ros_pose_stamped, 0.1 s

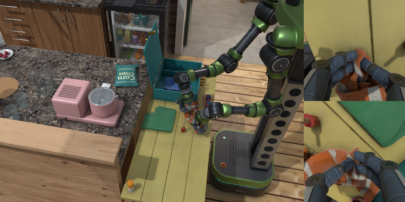R 493 189 79, 4 -1 -100, 74 -67 4, 0, tips 0 -9 145, 12 7 147, -12 8 146. L 385 287 19, 0 -1 -100, 97 -26 0, 1, tips 0 15 144, 12 -3 146, -12 -3 146. Base. Camera 437 1481 1472, 14 -68 -72, -98 -20 -1
right_pose: {position: {x: 0.4933, y: 0.1890, z: 0.0794}, orientation: {x: 0.913, y: 0.408, z: 0.018, w: 0.012}}
right_gripper: {position: 0.0000}
right_thumb: {thumb_x: 0.0000, thumb_y: -0.0092, thumb_z: 0.1447}
right_index: {index_x: 0.0115, index_y: 0.0065, index_z: 0.1468}
right_middle: {middle_x: -0.0115, middle_y: 0.0078, middle_z: 0.1459}
left_pose: {position: {x: 0.3847, y: 0.2873, z: 0.0193}, orientation: {x: 0.792, y: 0.610, z: -0.001, w: 0.003}}
left_gripper: {position: 0.0014}
left_thumb: {thumb_x: 0.0000, thumb_y: 0.0154, thumb_z: 0.1439}
left_index: {index_x: 0.0115, index_y: -0.0031, index_z: 0.1460}
left_middle: {middle_x: -0.0115, middle_y: -0.0031, middle_z: 0.1463}
base: {forward: 0.0000, left: 0.0000, turn_left: 0.000}

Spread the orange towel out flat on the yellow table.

right_pose: {position: {x: 0.4933, y: 0.1889, z: 0.0793}, orientation: {x: 0.913, y: 0.408, z: 0.018, w: 0.012}}
right_thumb: {thumb_x: 0.0000, thumb_y: 0.0168, thumb_z: 0.1285}
right_index: {index_x: 0.0115, index_y: -0.0163, index_z: 0.1348}
right_middle: {middle_x: -0.0115, middle_y: -0.0132, middle_z: 0.1353}
left_pose: {position: {x: 0.3847, y: 0.2878, z: 0.0161}, orientation: {x: 0.792, y: 0.610, z: -0.002, w: 0.002}}
left_gripper: {position: 0.0000}
left_thumb: {thumb_x: 0.0000, thumb_y: -0.0096, thumb_z: 0.1310}
left_index: {index_x: 0.0115, index_y: 0.0168, index_z: 0.1347}
left_middle: {middle_x: -0.0115, middle_y: 0.0189, middle_z: 0.1340}
base: {forward: 0.0000, left: -0.0002, turn_left: 0.000}
